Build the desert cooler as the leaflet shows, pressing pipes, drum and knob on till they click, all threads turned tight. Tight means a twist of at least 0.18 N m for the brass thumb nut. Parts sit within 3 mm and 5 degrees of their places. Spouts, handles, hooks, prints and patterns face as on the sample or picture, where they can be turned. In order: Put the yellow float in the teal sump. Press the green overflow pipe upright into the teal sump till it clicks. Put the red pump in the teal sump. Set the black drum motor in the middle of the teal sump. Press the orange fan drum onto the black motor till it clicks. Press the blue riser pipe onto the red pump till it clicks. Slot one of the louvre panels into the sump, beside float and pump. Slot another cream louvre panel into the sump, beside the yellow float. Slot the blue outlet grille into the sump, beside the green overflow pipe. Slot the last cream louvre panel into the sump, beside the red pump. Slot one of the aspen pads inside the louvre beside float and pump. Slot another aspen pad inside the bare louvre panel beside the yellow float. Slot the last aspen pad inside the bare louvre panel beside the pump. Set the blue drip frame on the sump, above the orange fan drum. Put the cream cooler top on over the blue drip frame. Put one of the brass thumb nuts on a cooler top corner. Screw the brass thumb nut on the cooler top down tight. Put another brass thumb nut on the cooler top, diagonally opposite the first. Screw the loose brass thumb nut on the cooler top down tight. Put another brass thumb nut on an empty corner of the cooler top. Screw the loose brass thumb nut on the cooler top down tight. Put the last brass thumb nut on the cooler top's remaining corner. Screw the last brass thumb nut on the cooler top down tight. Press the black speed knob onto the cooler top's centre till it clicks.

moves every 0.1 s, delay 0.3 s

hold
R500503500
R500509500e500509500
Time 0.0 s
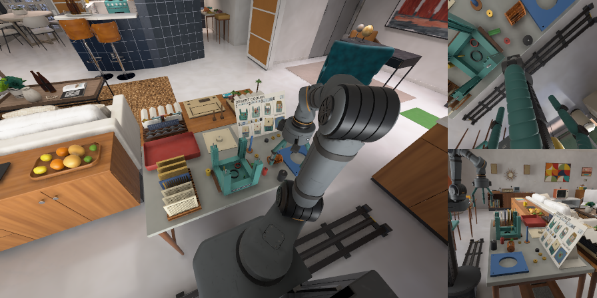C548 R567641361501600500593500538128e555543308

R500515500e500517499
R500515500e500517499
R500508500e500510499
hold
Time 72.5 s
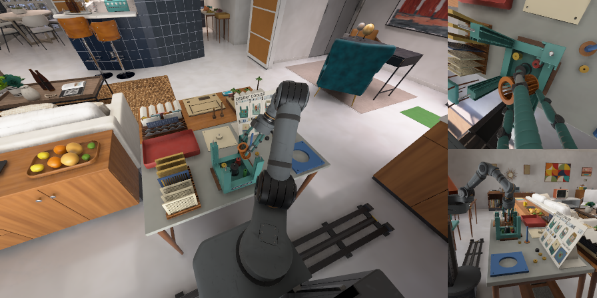C548 R525667397448583478507530595066e552571367

R498521499
R500512500500500502500
hold
hold
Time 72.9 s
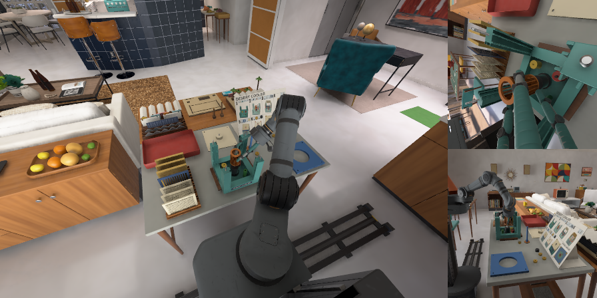C548 R519677394431567473499537593066e558586374

hold
hold
hold
R499502499499500499500
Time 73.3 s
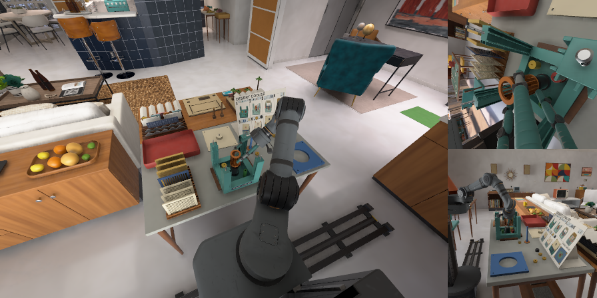C548 R519678394431567473499537593066e558587374

R499505498498500499500
R499506499
R500506500
R501505500
R501507500
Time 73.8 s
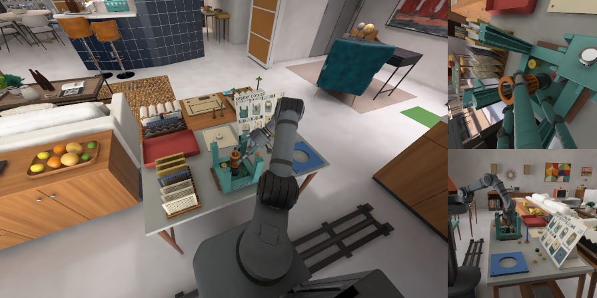C548 R519680393431567471499539592066e558588375

hold
hold
R501503499
R501499499
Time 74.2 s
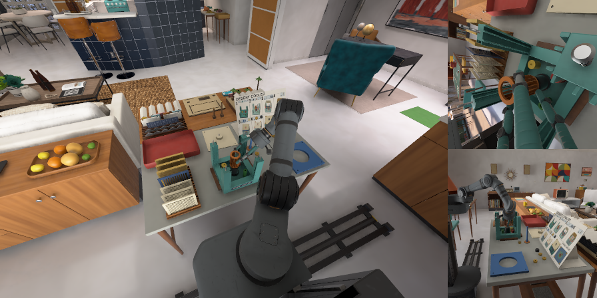C548 R518680394430566472499539592066e558589376

R501496499
R500492499
R500494499
hold
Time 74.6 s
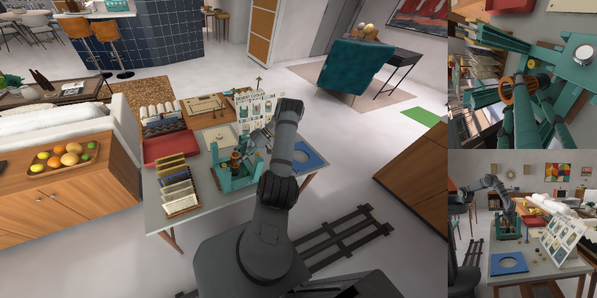C548 R519680393431567472499538592066e558588375

hold
hold
hold
R499502501501500501500
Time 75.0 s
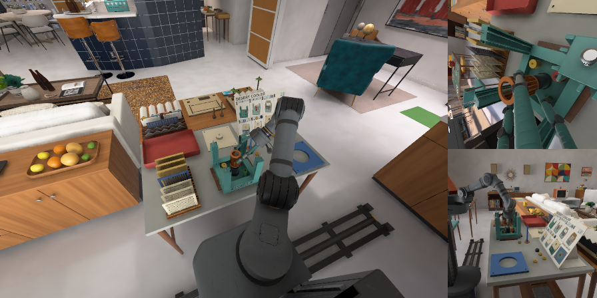C548 R519678393431567471499539592066e558587375

R499505501502500501500
R500506501
R500506500
R500506500
R499505500
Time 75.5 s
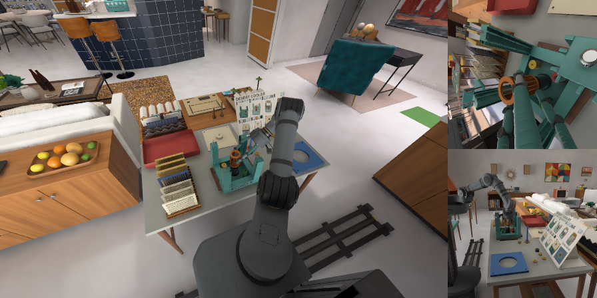C548 R519680394431567472499537593066e558588375

R499503500
hold
hold
R500503500
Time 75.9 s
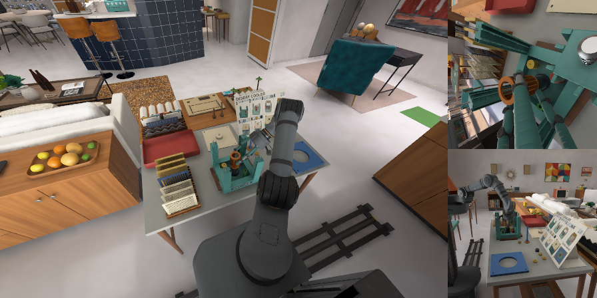C548 R518682394431567472499537593066e558589376

R500506500
R499507501
R499506501
R500504500
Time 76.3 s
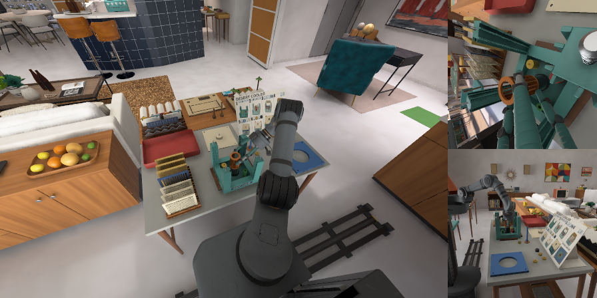C548 R519683394431567472499537593066e558590376

hold
hold
hold
R499504500500500500490
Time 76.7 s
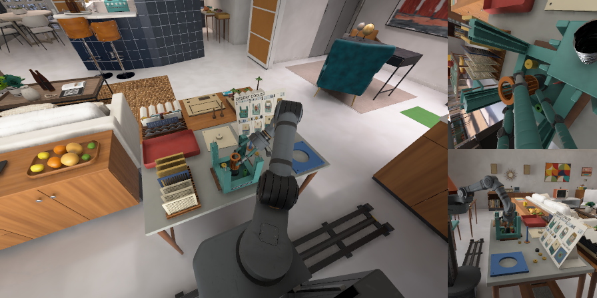C548 R519684394431567473499537593066e558591377

R498505500
R498507499
R497508499
R497509499
R497510499
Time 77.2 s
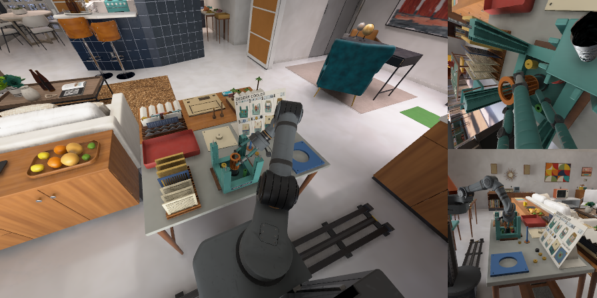C548 R518685394430566473499537593066e558592377

R496510499500500499500
hold
hold
hold
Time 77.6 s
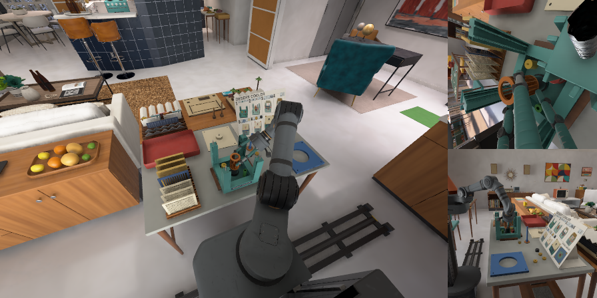C548 R518685394430566473499536593066e558592377

R496511499
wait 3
R497507499
R499504500
R499502500
R500501500
hold
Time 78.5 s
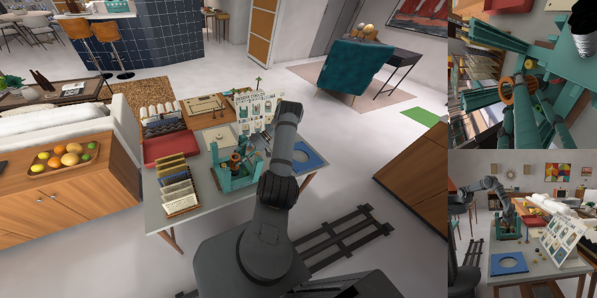C548 R519685394430566473499536593065e559591377

hold
R500501499500500500521
hold
R500500500
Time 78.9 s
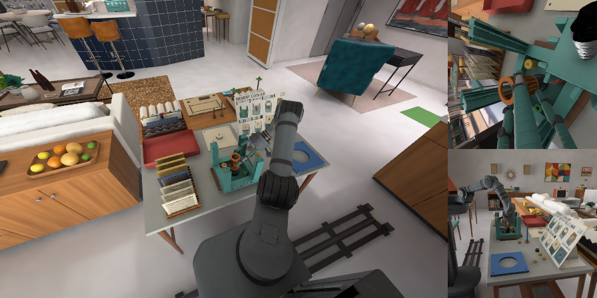C548 R519685394430567473499536593065e559591376

hold
hold
hold
R500498500
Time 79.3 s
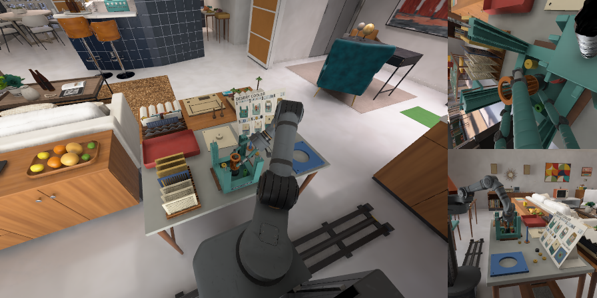C548 R519685393430567473499536593087e559591376

R500492500
R500484500
R500475500
R500467499
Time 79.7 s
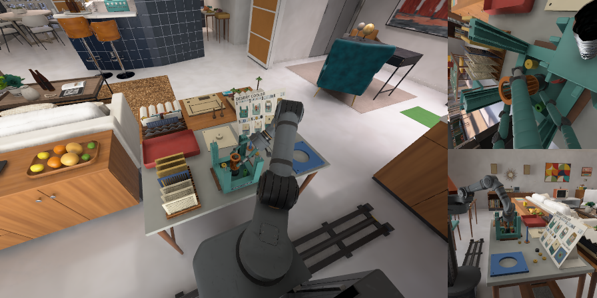C548 R519683393430567473499536593087e559590376

R500462500
R500463500
R499468499
R499476499
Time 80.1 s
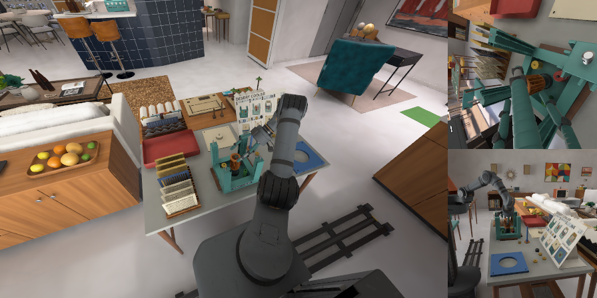C548 R519669394431567474500536593087e558580371

R499485500
R500492501
hold
R500500500
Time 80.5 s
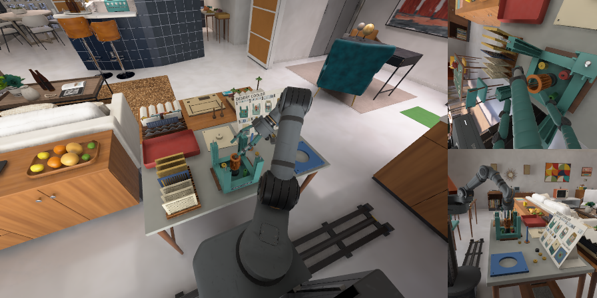C548 R519658393431567474500536593087e557573368

hold
hold
B500495500
B500483500
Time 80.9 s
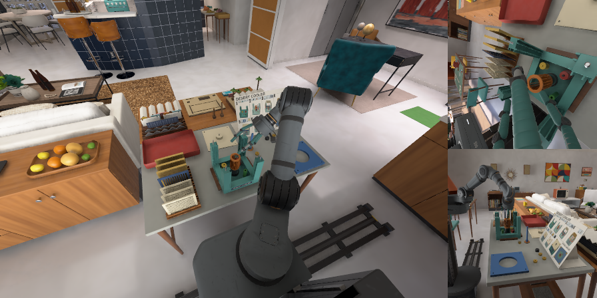C548 R519658393431567473499537593087e557573367

B500468500
B499460500
B499463500
B500477500
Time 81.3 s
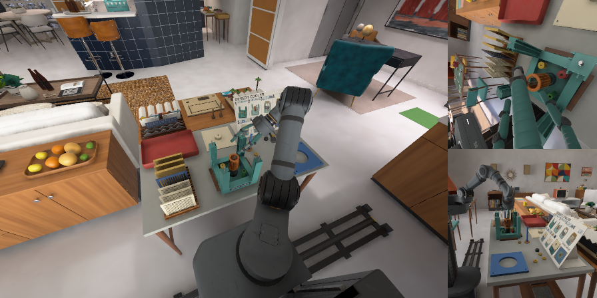C548 R519657394431567473499536593087e558573368

hold
hold
hold
hold
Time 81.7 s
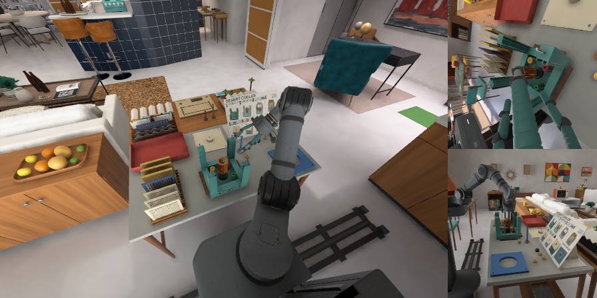C548 R519658393430566473499537593087e556574367

hold
hold
hold
hold
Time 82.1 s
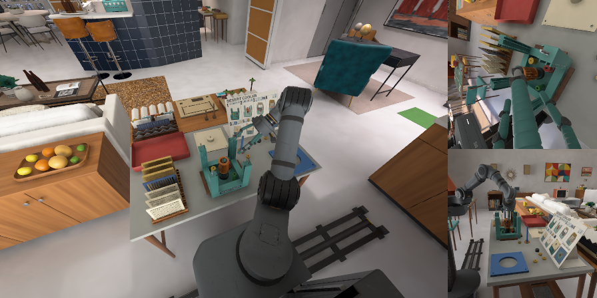C548 R519658393430567473499537593087e556574367

hold
R501495503501500498460
R502489509502500496460
R505490522504500489460
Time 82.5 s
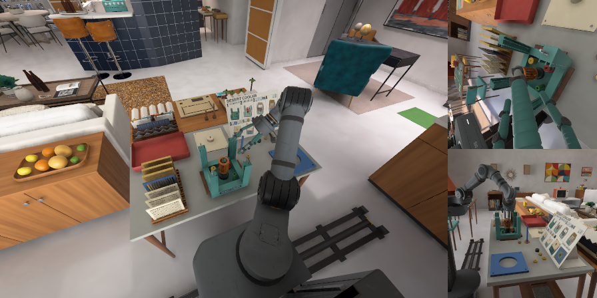C548 R519658393430567473499537593087e557574367

R508494537507500481460
R510499547509500475460
R512503552510500473467
R513504555511500472500
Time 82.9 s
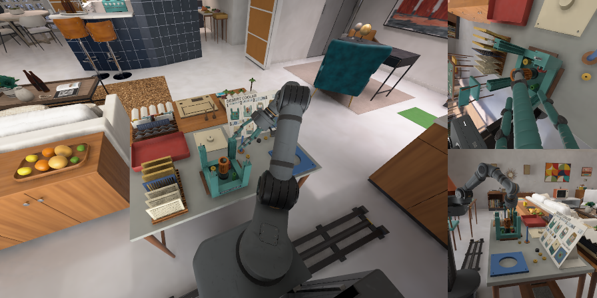C548 R521654403443579478505530595067e551571367

R514505555511501473500
R512513551510501475500
R511523544509501478500
R507529527506500486500
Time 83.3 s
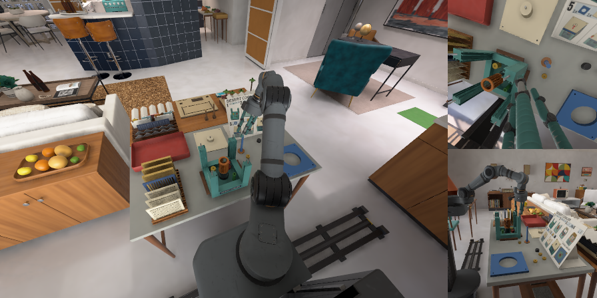C548 R527655426479597491513512598034e538577374

R504530511
R503524503502500499500
R502515501
hold
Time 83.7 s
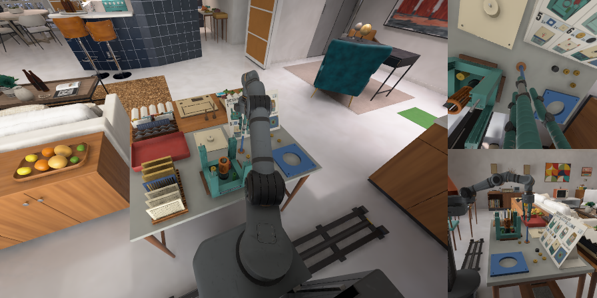C548 R530666438500600499515502599034e530588380

hold
R499500500
hold
hold
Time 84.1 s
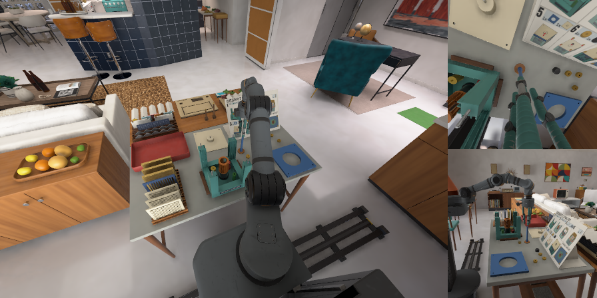C548 R530670438500600500515500599034e530588380

hold
R500505501
R501511501
R500518501
R500522500
